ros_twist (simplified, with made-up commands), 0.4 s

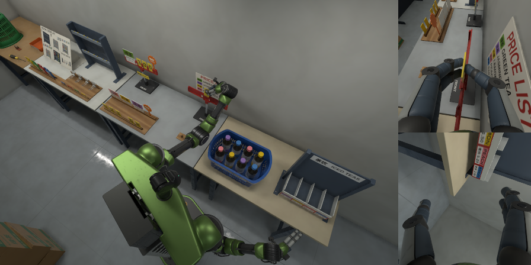R 465 -537 109, 90 -20 -39, 43 29 85, 126, tips 0 -75 146, 12 74 147, -12 74 147. L 688 492 313, -36 71 -61, 91 41 -7, 0, tips 0 6 145, 12 -9 146, -12 -8 146. Base. Camera 4 -285 1442, 32 41 -86, 78 -62 -1

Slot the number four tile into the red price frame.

right_twist: {linear: {x: 0.000, y: 0.000, z: 0.000}, angular: {x: 0.00, y: 0.00, z: 0.00}}
right_gripper: {position: 0.126}
right_thumb: {thumb_x: 0.000, thumb_y: 0.000, thumb_z: 0.000}
right_index: {index_x: 0.000, index_y: 0.000, index_z: 0.000}
right_middle: {middle_x: 0.000, middle_y: 0.000, middle_z: 0.000}
left_twist: {linear: {x: -0.003, y: 0.007, z: -0.024}, angular: {x: -0.09, y: -0.04, z: 0.00}}
left_gripper: {position: 0.000}
left_thumb: {thumb_x: 0.000, thumb_y: 0.000, thumb_z: 0.000}
left_index: {index_x: 0.000, index_y: 0.000, index_z: 0.000}
left_middle: {middle_x: 0.000, middle_y: 0.000, middle_z: 0.000}
cmd_vel: {linear: {x: 0.000, y: 0.000}, angular: {z: 0.000}}
